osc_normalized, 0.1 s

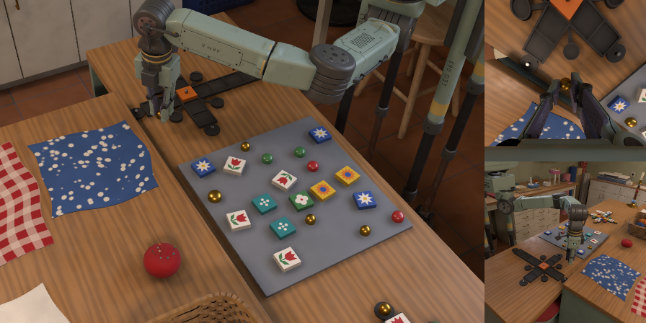R 760 -231 69, 0 1 -100, -39 92 1, 19. Camera 1446 625 1054, -52 -45 -73, -70 72 5

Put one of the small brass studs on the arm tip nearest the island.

[0.007, -0.129, -0.017, -0.008, 0.010, -0.142, 0.99]
